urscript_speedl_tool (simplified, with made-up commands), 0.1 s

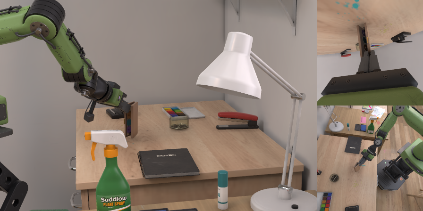R -123 401 1687, 44 55 71, -82 -7 57, 6. Camera 518, -1 23 97, 100 3 0

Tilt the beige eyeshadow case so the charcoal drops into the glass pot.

speedl(in_tool([-0.076, 0.003, 0.036, 0.23, -0.01, -0.08]), a=5)
rq_move(254)
